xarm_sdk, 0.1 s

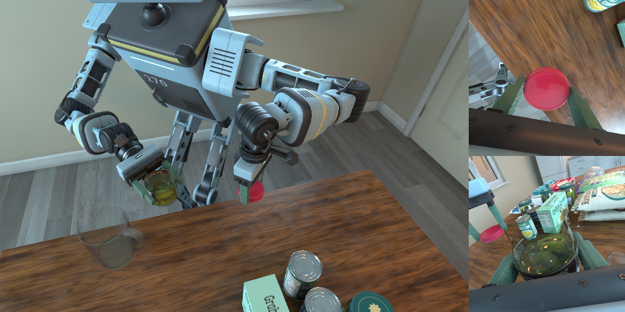R 480 273 203, 26 94 -22, 96 -28 -7, 73. L 362 454 189, -1 0 -100, 100 -1 -1, 65. Camera 825 647 777, -64 -34 -69, -48 88 1
right.set_servo_cartesian([480.4, 273.2, 202.9, -161.0, -76.8, 55.3])
right.set_gripper_position(566)
left.set_servo_cartesian([362.2, 453.7, 188.8, -179.4, -0.2, 89.4])
left.set_gripper_position(505)

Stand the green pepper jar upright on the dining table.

right.set_servo_cartesian([457.5, 299.4, 173.9, -176.5, -78.4, 71.9])
right.set_gripper_position(490)
left.set_servo_cartesian([362.1, 453.4, 189.2, -179.4, -0.2, 89.4])
left.set_gripper_position(431)
